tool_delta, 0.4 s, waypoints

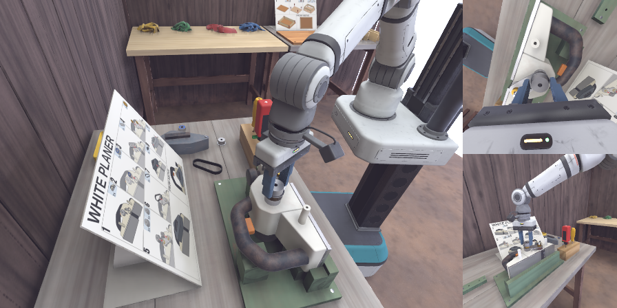R 108 369 358, 0 100 0, -74 0 -68, 41. Base. Camera 537, 3 63 78, 100 -4 0

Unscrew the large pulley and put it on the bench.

R500500500500500500483 B500500500
